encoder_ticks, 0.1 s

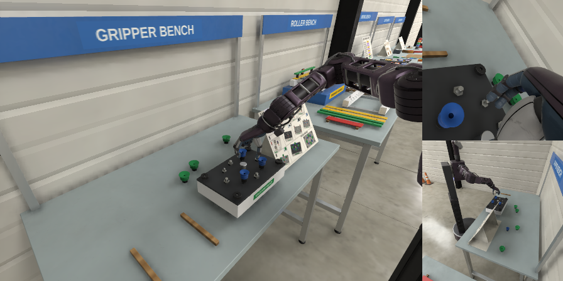R joints 66 96 -89 123 -137 48 -115, 389 -394 209, 0 0 -100, 96 -28 0, 52, tips 13 7 104, 20 72 105, 5 72 105, -8 34 55, -18 33 50. Torso joints 792. Base. Camera 556 276 635, -5 -88 -47, -100 7 -3
2794,3135,1038,3451,491,2595,741,52,13,7,104,20,72,105,5,72,105,-8,34,55,-18,33,50,792,0,0,2048

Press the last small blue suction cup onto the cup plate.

2786,3139,1025,3457,444,2625,833,53,13,7,104,20,72,105,5,73,105,-8,34,55,-18,33,49,792,0,0,2048
